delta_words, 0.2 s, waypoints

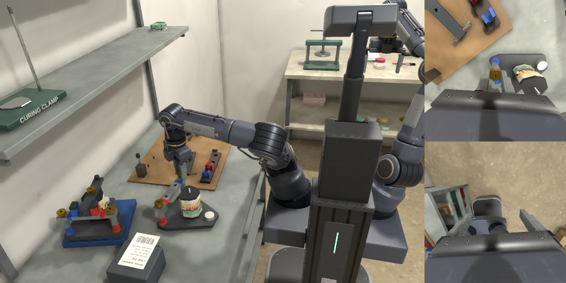R 633 487 1247, 0 100 0, 96 0 -27, 110. L -159 685 907, 0 100 0, 59 0 -81, 24. Base. Camera 799, -4 53 85, 100 7 0

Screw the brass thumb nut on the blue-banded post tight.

R right 0 tipaway 0 L right 0 cw 27 close 6 B500500500
